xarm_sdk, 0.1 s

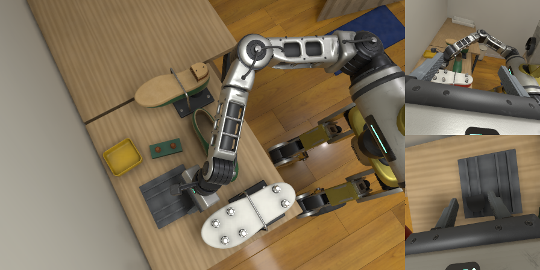R 606 -35 67, 50 11 -86, 22 -98 0, 59. L 376 244 445, 6 -97 -22, -100 -7 1, 110. Base. Camera 561 39 931, -7 -27 -96, -94 34 -2
right.set_servo_cartesian([606.4, -35.0, 66.8, 180.0, -30.6, 12.7])
right.set_gripper_position(457)
left.set_servo_cartesian([376.1, 244.1, 445.4, 177.0, -77.0, -83.1])
left.set_gripper_position(850)
base.move(0.0, 0.0, 0.0)

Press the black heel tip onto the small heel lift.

right.set_servo_cartesian([606.2, -35.8, 62.8, 179.9, -30.6, 13.0])
left.set_servo_cartesian([376.1, 244.2, 445.3, 176.9, -77.0, -83.0])
base.move(0.1, 0.0, 0.0)
